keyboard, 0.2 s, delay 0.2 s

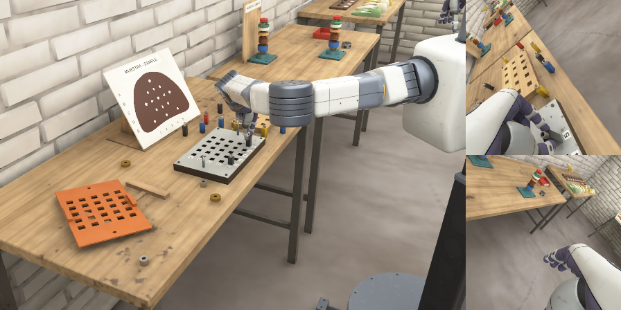R 771 398 1666, 0 100 0, 2 0 100, 96, tips 15 -12 123, 21 106 124, 4 106 125, -13 107 122, -28 104 102. L 54 662 1308, 0 100 -1, -42 -1 -91, 3, tips 15 -33 124, 16 -57 125, 7 -45 63, -10 -43 56, -22 -42 51. Base. Camera 726, 0 49 87, 100 0 0

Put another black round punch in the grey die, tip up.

L> f6 x3
